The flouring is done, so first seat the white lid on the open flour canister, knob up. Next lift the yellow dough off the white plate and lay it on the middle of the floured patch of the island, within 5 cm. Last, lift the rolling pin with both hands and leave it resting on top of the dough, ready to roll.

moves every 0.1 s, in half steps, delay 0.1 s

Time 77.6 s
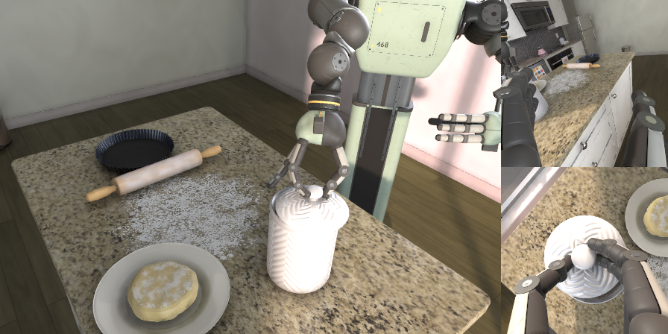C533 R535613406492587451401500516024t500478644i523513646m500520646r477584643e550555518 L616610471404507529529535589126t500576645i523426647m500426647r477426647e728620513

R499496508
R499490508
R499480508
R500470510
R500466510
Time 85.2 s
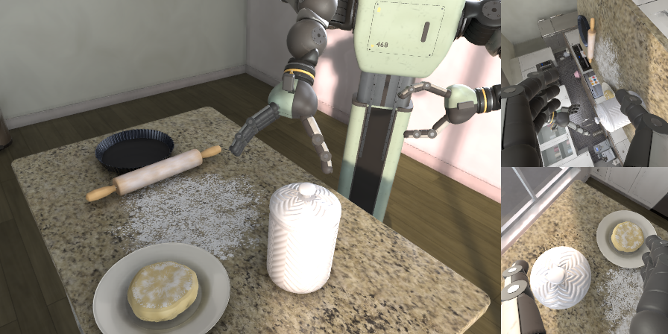C533 R517598409479573435403494525126t500414639i523583641m500584641r477585640e526542531 L597605477406529516519586453074t500552645i523460647m500460647r477460647e726610505

R438498494484504508500 L456482519409524497500t500490500
R437496496485504507500 L456482519410526494500t500501500i500501500m500501500r500501500
R435498494485506507500 L456484519410528492500t500491499i500507499m500507499r500507499
R437500493484506508500 L457484517413532492500t500499500i500501500m500501500r500501500
R437498493484504508500 L457484517413534489500t500495500
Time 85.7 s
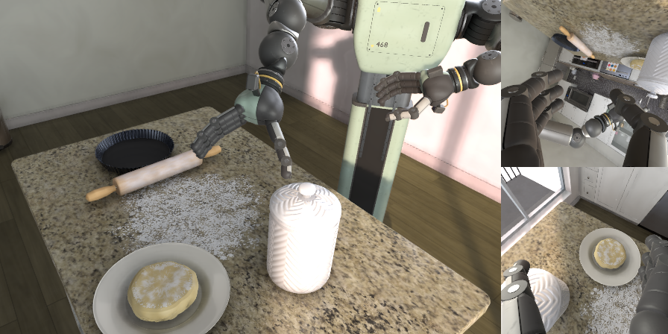C533 R497598406470560426405490531126t500415640i523583641m500584641r477583641e517547536 L583601482411544506498511401059t500542645i523465646m500465646r477465646e714598494

R438496494485504507500 L456484516413536489500t500497500
R437498496485504507500 L456482519414538488500
R438498494485504510500 L456482519416540487500
R438496494485506510500 L456484519416542484500
R445498493485504507500 L457484517419544481500
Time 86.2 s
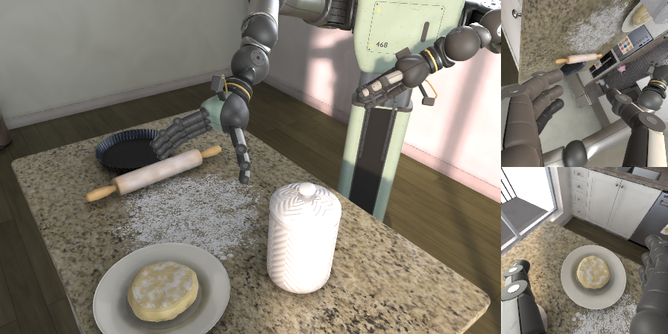C533 R481597403463548420407488535126t500415640i523583641m500584641r477583641e513551537 L572598485417555498466445424058t500539645i523464647m500464647r477464647e702587487

R454498494487504506500 L457484517421546480500
R462498498491504505500 L457484517422548479500e435426491
R472496500493502504500 L458484519424550477500
R480496501494502505500 L460482518426552476500
L457484517429554473500
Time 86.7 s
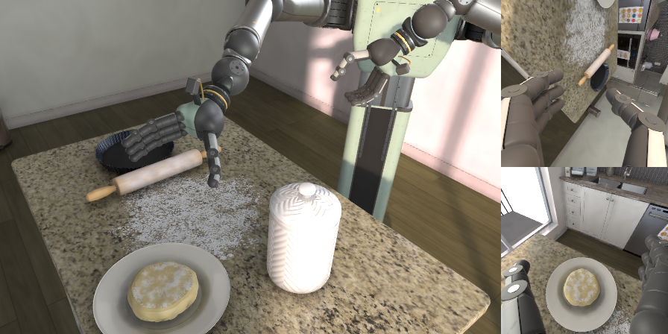C533 R469597401459538417409487540126t500415640i523583641m500584641r477583641e512557536 L559594489427567488432427508058t500539645i523464647m500464647r477464647e681564484

L459484516430556472500
L463484515431558474500
L467486514434562474500
L475488513436564473500
L479490512441560476500
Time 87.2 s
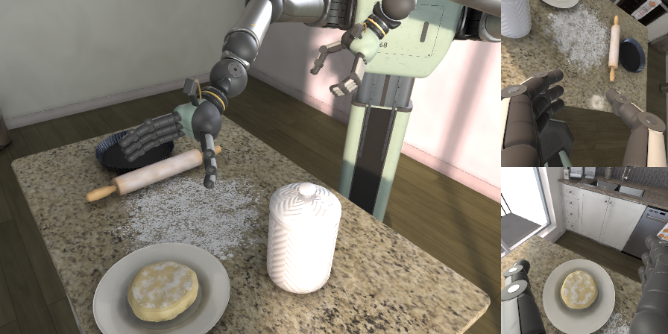C533 R469597401458537417409487540126t500415640i523583641m500584641r477583641e512558536 L549591492436574482441467574058t500539645i523464647m500464647r477464647e668549488

L484492508455548480500
L489494506470532486500
L495494504484516493500
hold
hold
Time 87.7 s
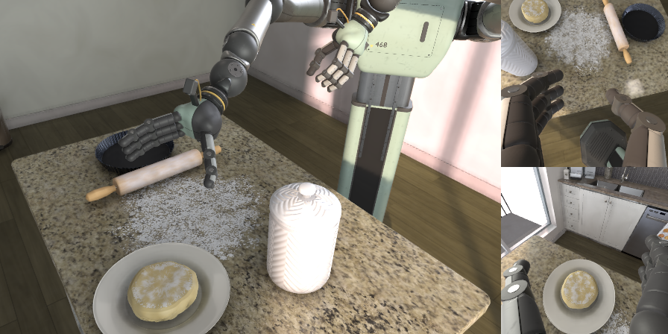C533 R469597401458537417409487540126t500415640i523583641m500584641r477583641e512558536 L545590494440577478467501594058t500539645i523464647m500464647r477464647e661540493

L505498503501500502500
hold
hold
R505496503
hold
R505496503
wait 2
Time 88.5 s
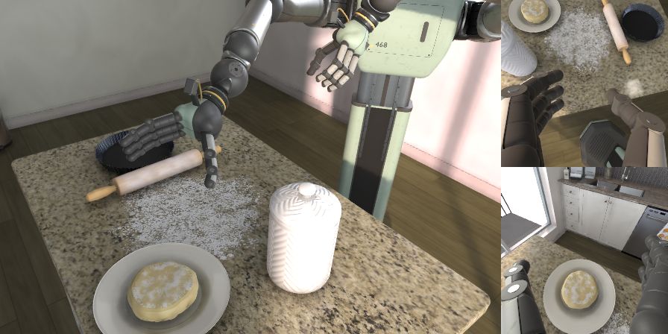C533 R469597401458537417409487540126t500415640i523583641m500584641r477583641e512557536 L546590494439577479467500594058t500539645i523464647m500464647r477464647e661540493

L501500502
R504504505e505516493 L501506502e498510501
R504516505e505528493 L504518502e500520500
R503528503e506540492 L504528502e500532500
R503536503e506548492 L504538502e499542498
R504546502e506552492 L503546500e497550497
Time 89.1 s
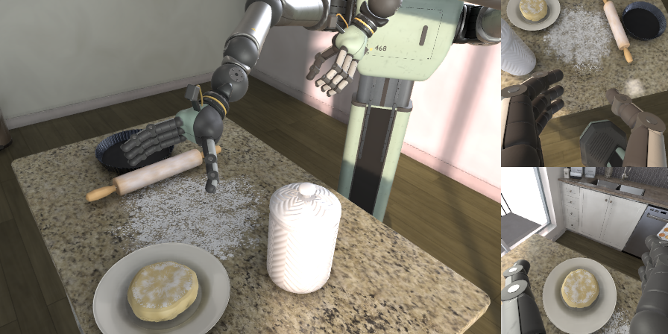C533 R469602401458537417409487540126t500415640i523583641m500584641r477583641e512564536 L545595494439577479467500594058t500539645i523464647m500464647r477464647e661546493

R503548503e506552492 L503548500e499550496
R503540503e506548492 L503540503e499544498
R504536505e506546492 L503536503e500540500
R504536505e506546492 L503536503e500542500
R504538505e506548492 L504538502e499544498
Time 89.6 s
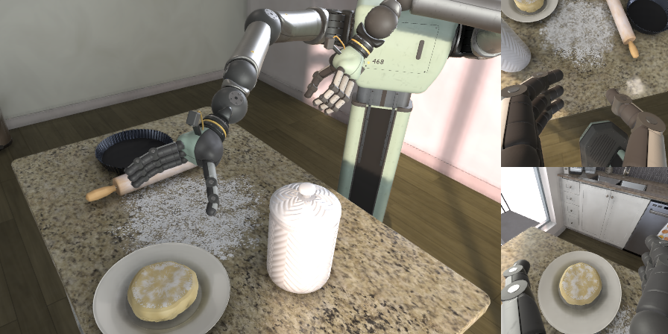C533 R469615401458537417409487540126t500415640i523583641m500584641r477583641e512575536 L545607494439577479467500594058t500539645i523464647m500464647r477464647e661558493

R504536502e508546491 L504538502e499542498
R504534502e508544491 L504534502e500538500
R503532503e508544494 L504534502e498540501
R504536505e506548492 L504538502e499544498
R503534503e506546492 L501536502e497542500
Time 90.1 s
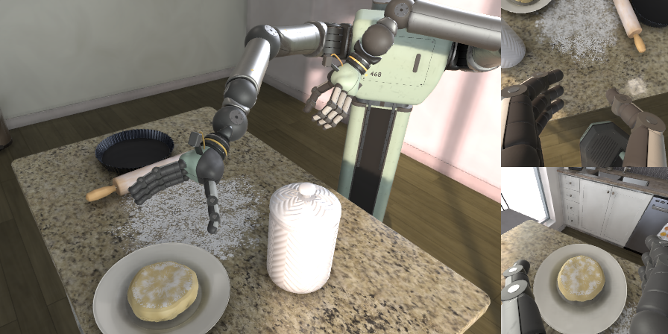C533 R469625401458537417409487540126t500415640i523583641m500584641r477583641e512586536 L546618494439577479467500594058t500539645i523464647m500464647r477464647e661569493

R503536503e506546492 L501536502e497542500
R504536502e506546492 L503538503e499542498
R504534502e506544492 L504534502e500540500
R503532503e508542494 L503534500e500538500
R504534505e506544495 L504536502e500542500
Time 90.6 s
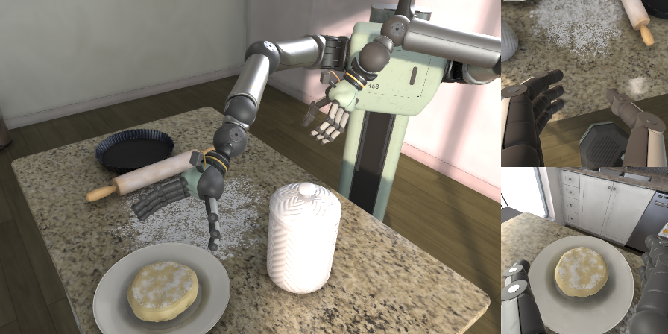C533 R469635401458537417409487540126t500415640i523583641m500584641r477583641e512594536 L545627494439577479467500594058t500539645i523464647m500464647r477464647e661577493

R504534505e506546495 L503536503e498542501
R503528503e508544494 L501528502e498538501
R504516502e508532494 L501516502e498528501
R504502502 L504504502
hold
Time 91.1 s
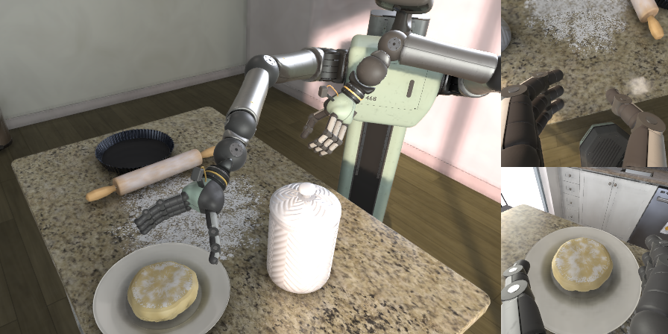C533 R469643401458538417409487540126t500415640i523583641m500584641r477583641e512604536 L545636494439577479467500594058t500539645i523464647m500464647r477464647e661586493

hold
hold
hold
R506518508
R510540515499498498500
